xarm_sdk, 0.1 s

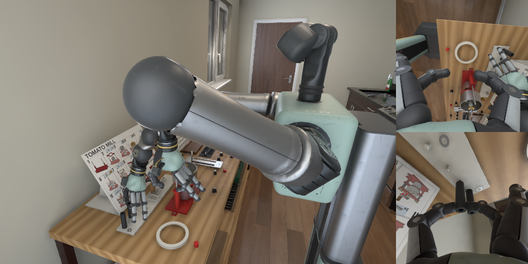R 649 127 75, 17 29 -94, -87 49 0, 14, tips 0 -19 128, 23 90 139, 0 13 130, -23 90 139. L 429 186 254, -1 0 -100, 100 0 -1, 42, tips 0 31 129, 23 -100 131, 0 -29 131, -23 -101 130. Base. Camera 154 705 676, 31 -88 -36, -94 -33 1
right.set_servo_cartesian([648.6, 126.8, 74.8, -179.7, 19.9, -119.5])
right.set_gripper_position(92)
right.move_thumb(0.0, -18.7, 127.9)
right.move_index(23.0, 90.0, 139.1)
right.move_middle(0.0, 12.6, 130.2)
right.move_ring(-23.0, 90.0, 139.1)
left.set_servo_cartesian([428.5, 186.3, 253.8, -179.7, 0.2, 90.1])
left.set_gripper_position(280)
left.move_thumb(0.0, 30.5, 129.1)
left.move_index(23.0, -100.4, 131.2)
left.move_middle(0.0, -28.8, 130.5)
left.move_ring(-23.0, -101.4, 130.4)
base.move(0.0, 0.0, 0.0)

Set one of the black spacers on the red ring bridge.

right.set_servo_cartesian([648.4, 124.5, 107.4, -179.7, 19.8, -119.5])
right.set_gripper_position(0)
right.move_thumb(0.0, -13.1, 125.2)
right.move_index(23.0, 83.8, 142.5)
right.move_middle(0.0, 3.0, 126.0)
right.move_ring(-23.0, 83.8, 142.5)
left.set_servo_cartesian([428.4, 186.1, 253.8, -179.7, 0.2, 90.1])
left.set_gripper_position(281)
left.move_thumb(0.0, 30.3, 129.0)
left.move_index(23.0, -103.6, 128.0)
left.move_middle(0.0, -28.6, 130.1)
left.move_ring(-23.0, -102.3, 129.8)
base.move(0.0, 0.1, 0.0)
